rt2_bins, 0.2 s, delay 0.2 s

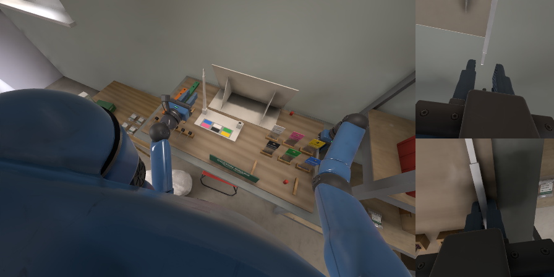R 670 -330 802, 0 0 -100, 3 -100 0, 10. L 499 318 1040, 100 -2 0, 2 100 0, 28. Base. Head 27 59. Camera 91 30 1493, 46 23 -86, 45 -89 0

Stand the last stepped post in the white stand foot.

0 128 128 138 128 128 128 254 128 128 128 128 128 128 179 128 128 128 128 128
